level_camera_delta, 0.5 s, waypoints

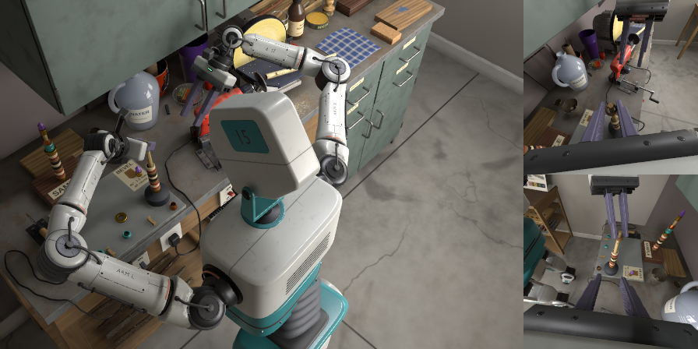R -178 1179 1160, -46 74 -48, -73 0 69, 44. L -296 1178 1053, 23 71 67, 95 0 -33, 26. Base. Camera 1436, 2 78 63, 100 -2 0

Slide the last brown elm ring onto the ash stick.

L500568499500500500474 B500500500
